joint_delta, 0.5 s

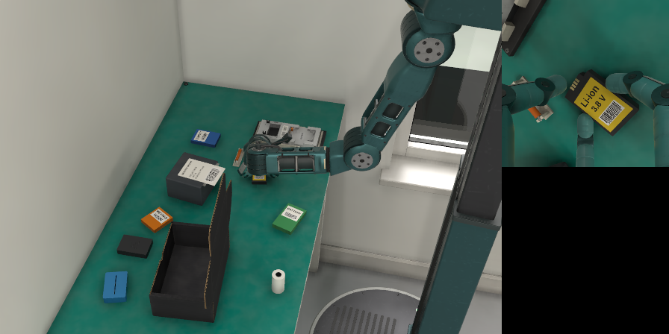R joints -12 11 72 -66 -82 -86, 479 -83 24, 13 -41 -90, -27 86 -43, 47, tips 0 -30 150, 28 16 151, -28 16 152. Torso joints 812. Base. Camera 53 1259 1340, 23 -69 -68, -95 -32 0

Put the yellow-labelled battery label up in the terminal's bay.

R499501497496501504492t500488502i484491498m516490498 B500500500
